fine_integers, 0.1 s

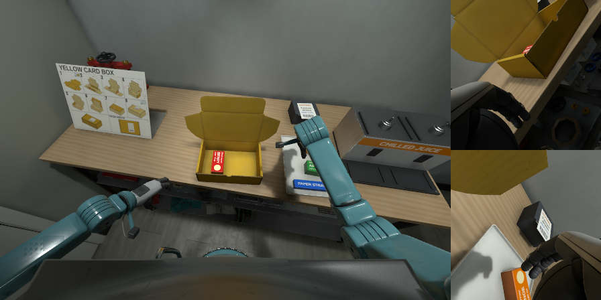R 509 -302 884, -9 -33 -94, 97 -25 0, 63, tips 15 8 124, 21 86 125, 4 85 125. L 345 237 795, 12 -7 -99, -86 49 -14, 64, tips 15 -7 124, 21 -87 125, 4 -86 125. Base. Head 0 54. Camera 123 0 1407, 58 0 -81, 0 -100 0
50877,-30181,88396,22942,17794,-4040,6283,1522,781,12422,2098,8582,12539,428,8545,12542,34465,23666,79500,-15334,26527,-1876,6389,1501,-741,12442,2071,-8650,12522,444,-8609,12507,0,0,0,-2,9504

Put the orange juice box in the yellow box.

53148,-35119,88174,25245,14875,-4470,6316,1526,761,12421,2093,8534,12537,451,8555,12545,34461,23636,79528,-15334,26529,-1879,6414,1482,-741,12444,2066,-8647,12524,442,-8614,12502,-6,26,-1,-2,9504
